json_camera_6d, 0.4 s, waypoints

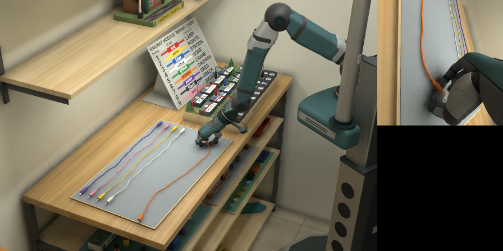R 70 78 2324, -10 66 74, -95 14 -26, 2, tips 18 34 106, 19 57 107, 6 43 71. Base. Camera 2102, 0 -85 -52
{"arm": {"position": [0.070, 0.078, 2.324], "rotation": [0.279, 0.737, -0.616, -0.955, 0.143, -0.261], "gripper": 0.002, "thumb": [0.018, 0.034, 0.106], "index": [0.019, 0.057, 0.107], "middle": [0.006, 0.043, 0.071]}, "base": [0.000, 0.000, 0.000]}

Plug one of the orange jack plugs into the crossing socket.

{"arm": {"position": [0.066, 0.076, 2.325], "rotation": [0.460, 0.859, -0.225, -0.809, 0.300, -0.505], "gripper": 0.001, "thumb": [0.018, 0.035, 0.106], "index": [0.018, 0.056, 0.107], "middle": [0.006, 0.043, 0.071]}, "base": [0.000, 0.000, 0.000]}
